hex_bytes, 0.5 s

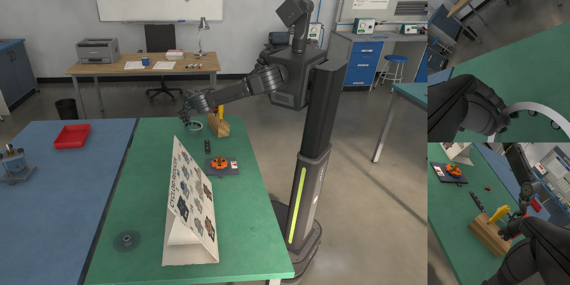R 227 614 1646, 0 100 0, -90 0 -45, 81, tips 12 -10 103, 20 89 104, 5 89 105, -8 34 55, -19 34 49. L -158 790 1561, 10 99 -13, 64 -16 -75, 3, tips 13 -31 105, 18 -47 105, 3 -46 105, -8 -35 47, -18 -35 43. Base. Camera 854, 0 51 86, 100 0 0

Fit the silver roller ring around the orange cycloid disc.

8068047FE8008008000008008008008008008008008008008008008008008008006E4D8576B7FA7C8963FFF800800800800800800800800800800800800800800800800800800
